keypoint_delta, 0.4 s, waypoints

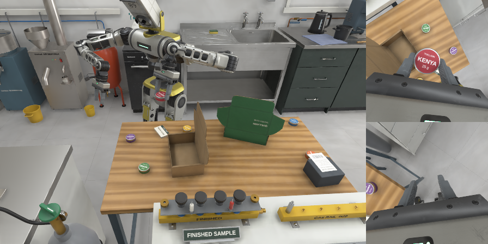R -504 731 1174, -23 93 -27, -76 0 65, 50. L -94 528 896, -23 93 -27, -76 0 65, 54. Base. Camera 883, 0 61 80, 100 -1 0

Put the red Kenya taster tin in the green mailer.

R500500500500500500500500500 L500500500503500497497500503 B500500638
